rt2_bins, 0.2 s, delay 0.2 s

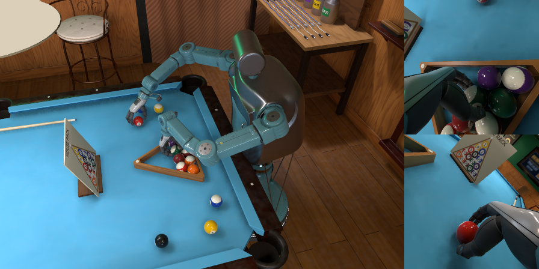R 613 -316 792, 0 0 -100, 94 34 0, 63, tips 15 8 124, 21 86 125, 4 85 126. L 465 -35 792, -55 16 -82, -79 22 58, 51, tips 15 -12 124, 21 -79 125, 4 -78 125. Base. Camera 684 1186 2063, -20 -70 -68, -96 27 1

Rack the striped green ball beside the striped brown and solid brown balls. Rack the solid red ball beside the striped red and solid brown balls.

0 128 128 128 128 128 128 93 128 130 128 128 126 128 128 127 128 128 128 128 128 128 128 158 128 131 128 128 126 128 128 127 128 128 128 128
